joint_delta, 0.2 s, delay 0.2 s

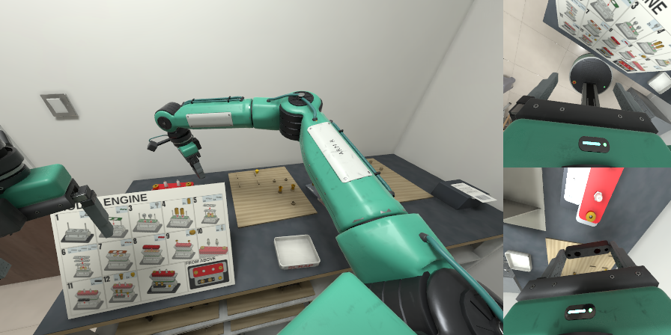R joints 111 21 -109 75 103 -93 -44, 690 -153 203, 1 -20 -98, 100 6 0, 85. L joints 117 39 -83 120 -59 99 -95, 411 124 317, 0 0 -100, 0 -100 0, 110. Torso joints 546. Base. Head -32 33. Camera 131 -47 557, 71 -45 -55, -53 -85 0

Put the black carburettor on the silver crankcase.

R480446552518449542201490 L501500501499501501500500 T499
